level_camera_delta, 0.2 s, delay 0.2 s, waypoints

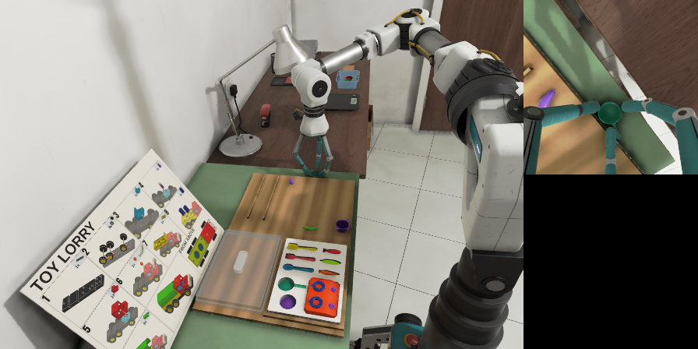R 111 675 944, 1 100 0, 99 -1 15, 35, tips 0 -24 199, 21 12 199, -21 12 199. Camera 699, -5 58 81, 100 9 0

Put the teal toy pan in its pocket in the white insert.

R500505500500500501501t500500500i500500500m500500500
